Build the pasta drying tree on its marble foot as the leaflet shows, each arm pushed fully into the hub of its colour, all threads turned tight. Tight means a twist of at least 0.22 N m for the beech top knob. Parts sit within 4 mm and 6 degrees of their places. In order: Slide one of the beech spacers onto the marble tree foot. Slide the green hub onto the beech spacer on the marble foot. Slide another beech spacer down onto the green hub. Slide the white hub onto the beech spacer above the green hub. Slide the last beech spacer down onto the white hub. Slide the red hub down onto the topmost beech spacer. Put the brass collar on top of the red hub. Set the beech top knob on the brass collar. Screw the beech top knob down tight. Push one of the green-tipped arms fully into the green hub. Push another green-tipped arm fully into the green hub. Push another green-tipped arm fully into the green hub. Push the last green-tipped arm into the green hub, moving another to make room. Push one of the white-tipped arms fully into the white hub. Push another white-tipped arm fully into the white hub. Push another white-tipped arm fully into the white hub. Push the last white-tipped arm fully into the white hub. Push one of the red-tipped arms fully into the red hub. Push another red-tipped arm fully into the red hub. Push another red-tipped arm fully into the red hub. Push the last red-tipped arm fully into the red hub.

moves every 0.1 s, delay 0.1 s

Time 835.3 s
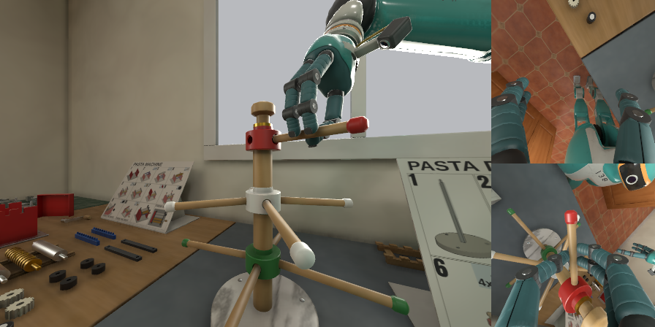C500 R520489304459587472430450449007t500487645i512512647m488512647e612460301 L421516273501600500586499551126t500575645i512426647m488426647e384465209 E469500

R499500502
hold
hold
Rt500507497m500493497
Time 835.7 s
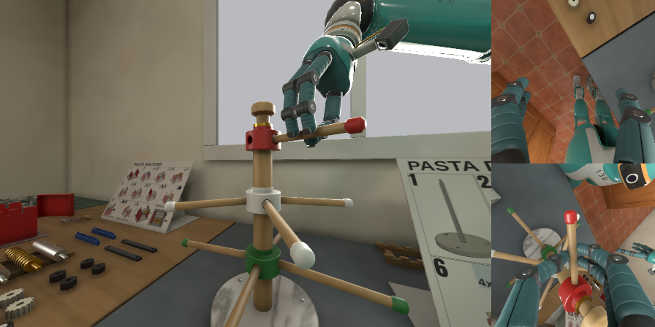C500 R520489305459587472430450449007t500487645i512512647m488512647e612461301 L421516273501600500586499551126t500575645i512426647m488426647e384465209 E469500

hold
R499500501
R497500504501500501500
R495500507502500502500
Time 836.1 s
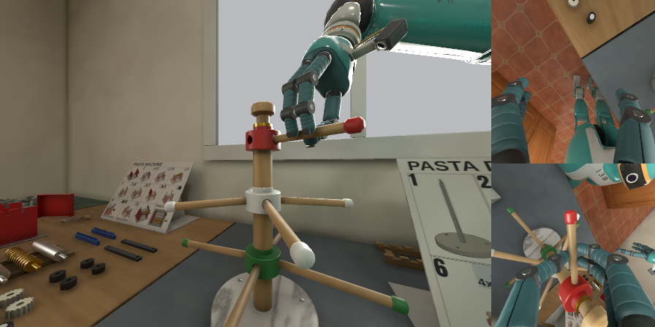C500 R519489305459587472430450449007t500487645i512512647m488512647e611461302 L421516273501600500586499551126t500575645i512426647m488426647e384465209 E469500

R495501507
R496501505501500501500
hold
hold
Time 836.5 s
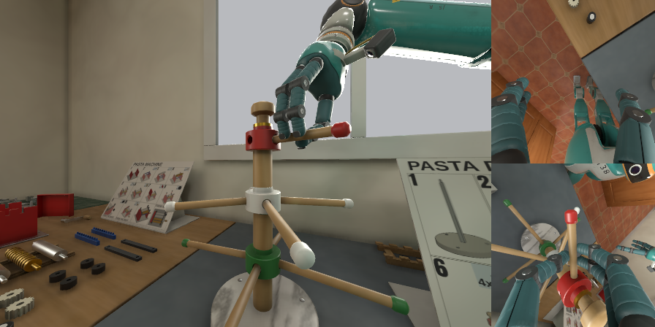C500 R517489308458586473431450448007t500487645i512512647m488512647e610461303 L421516273501600500586499551126t500575645i512426647m488426647e384465209 E469500

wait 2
Rt500504499i500497500m500496499
R500500501t500499500i500499500m500499500
Rt500498500i500501500m500502500
Rt500497500i500503500m500503500
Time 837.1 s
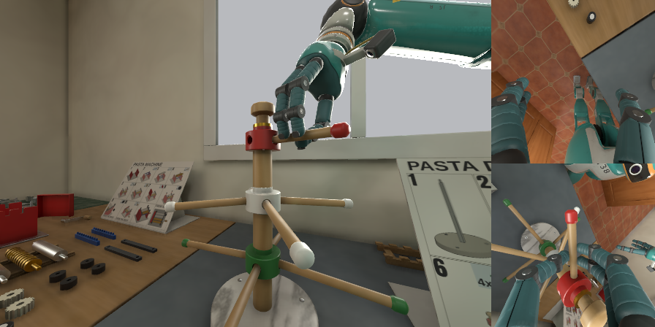C500 R517489308457586473431450448009t500487645i512512647m488512647e610461303 L421516274501600500586499551126t500575645i512426647m488426647e384465209 E469500

R500500500t500497500i500504500m500504500
Rt500494500i500507500m500507500
Rt500496500
Rt500497500
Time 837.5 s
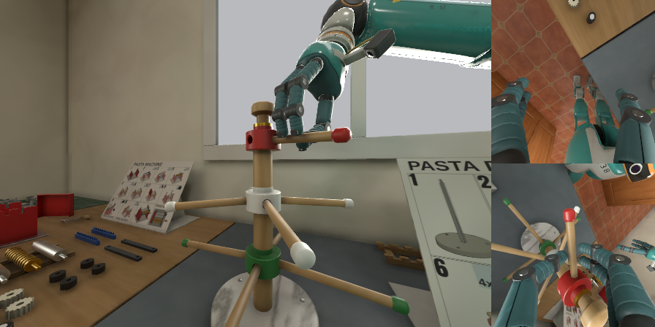C500 R517489308457586474431450448017t500482645i512516647m488516647e610461303 L421516273501600500586499551126t500575645i512426647m488426647e384465209 E469500

hold
hold
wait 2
R503495501
R506489502
